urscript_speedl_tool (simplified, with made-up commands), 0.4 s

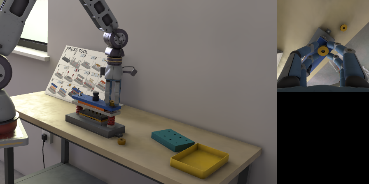R -75 371 1267, 1 100 0, -2 0 -100, 21, tips 19 -19 146, 18 19 146, -18 19 146, -18 -19 147. Camera 1308, 2 25 97, 100 -8 0

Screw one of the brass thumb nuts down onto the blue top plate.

speedl(in_tool([0.000, 0.000, 0.000, 0.02, 0.02, -2.09]), a=5)
rq_move(215)
set_thumb([0.000, 0.000, 0.000])
set_index([0.000, 0.000, 0.000])
set_middle([0.000, 0.000, 0.000])
set_ring([0.000, 0.000, 0.000])
